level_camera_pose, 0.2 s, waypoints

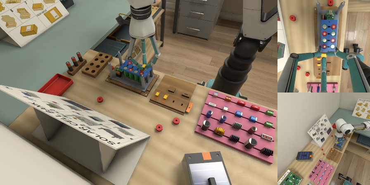R -8 455 477, 1 100 -1, 85 0 53, 13, tips 0 -15 199, 13 8 199, -7 4 197. Base. Camera 1409, -5 79 61, 100 7 0
R498614369501600499585500553013t500500500i500500500m500500500 B500500500

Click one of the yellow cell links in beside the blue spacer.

R483614382501600500585500552000t500505499i494491497m503499499
